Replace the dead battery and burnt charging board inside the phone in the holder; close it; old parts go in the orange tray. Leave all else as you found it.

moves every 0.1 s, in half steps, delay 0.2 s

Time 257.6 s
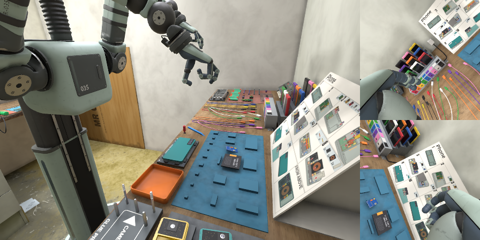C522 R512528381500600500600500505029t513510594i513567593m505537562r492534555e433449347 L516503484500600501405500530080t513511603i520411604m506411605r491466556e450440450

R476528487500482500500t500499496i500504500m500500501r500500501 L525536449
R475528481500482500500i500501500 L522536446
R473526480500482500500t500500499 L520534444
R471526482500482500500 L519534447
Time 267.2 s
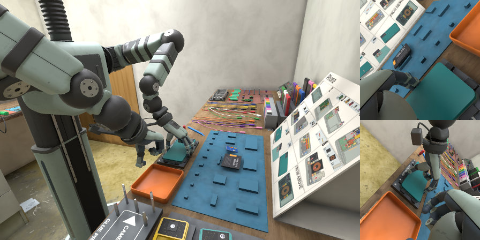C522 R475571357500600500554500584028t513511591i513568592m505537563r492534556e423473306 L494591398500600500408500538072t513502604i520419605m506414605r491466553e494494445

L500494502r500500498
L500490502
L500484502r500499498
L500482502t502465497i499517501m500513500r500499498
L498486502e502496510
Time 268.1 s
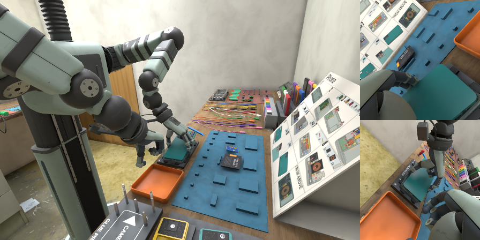C522 R475571357500600500554500584028t513511591i513568592m505537563r492534556e423473306 L494587398500600500408500538066t512499604i520417605m505422605r491464548e494491446

Lt503474499i499518502m501505500r500500499
Lt503470498i498521502m500507500
Lt503469498
R501500504 L502500502t503471498i498517502
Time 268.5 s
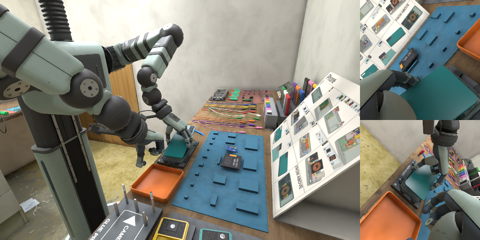C522 R475571357500600500554500584028t513511591i513568592m505537563r492534556e423473306 L494584398500600500408500538066t512499605i520417605m505422605r491464547e493489447

R504502516500498500500 L515498503498500500500t503475499i499516502m501504500
R510504535 L534498507494500501500t502479499i499515501m501502500
R518508560502496500500 L564498510491500504500t502481500i499514502
R524512579502494498500 L586498515489500507500t501483500i498513502m500502500
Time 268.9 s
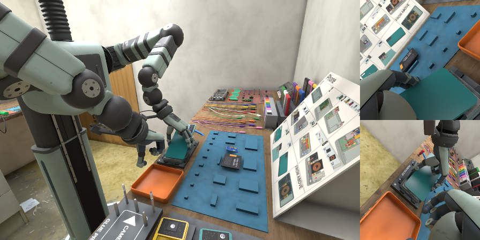C522 R476572359500600501553500585028t513511591i513568592m505537563r492534556e426473307 L496584398499600499408500538066t513498605i520416605m505422606r491464547e494489451

R529514590503492497500 L600498516489500507500t501484500m500502500
R532514593503492497500e569526550 L602498516487500505500t501485500i498516502
R530514594503494497500e565528553 L604496515487500505500m501501500
R530514594503494497500 L604496515487500505500i499515502
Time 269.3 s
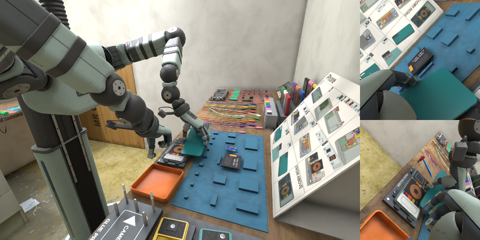C522 R482574375501600502549497587028t513511591i513568592m505537563r492534556e440476317 L515584401495600492407498538067t513499605i519416605m505421605r491464547e496492469

R530516596503492497500 L604498515487500507500t501485501i499513502
R530516596503492497500 L602498516487498507500e504530509
R530514594505492497500 L604498515489498507500i499514502m500501500e504534499
R529516592505494497500 L604498513489498505500t502485500
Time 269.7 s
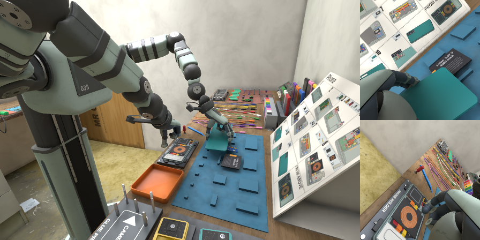C522 R489578396502600505544495590028t513511591i513568592m505537563r492534556e453482330 L537584403490598483407497538068t512499605i519417605m506421606r491464547e496497475

R526524578504494499500 L597498513489500505500
R520528561502494500500 L587498511489500505500
R510530535 L559506507493498504500
R501528512502500498500 L530510503496498501500
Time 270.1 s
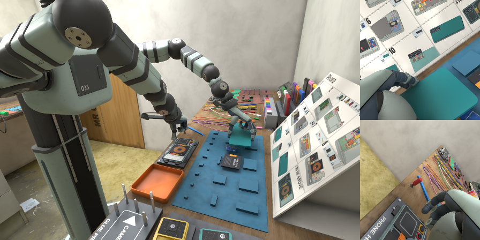C522 R495583414502600507540492591028t513511591i513568592m505537563r492534556e460489343 L559584406485596475407496537068t513500605i520417605m505421606r491464547e498504470

R498518498 L508508500
hold
hold
hold
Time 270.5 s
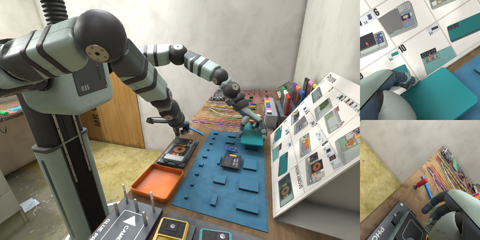C522 R496588417503600508539491592028t513511591i513568592m505537563r492534556e462493345 L565586407484595472407495537068t513500605i520417605m505421606r491464547e498507467

hold
hold
R497498497
L497496497
R497498497
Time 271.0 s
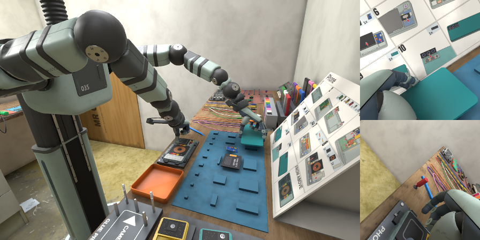C522 R496588417503600508539491592028t513511591i513568592m505537563r492534556e462493345 L565587407484595472407496537068t513500605i520417605m505421606r491464547e498507467

hold
L496498499
hold
L496502499
L498510498
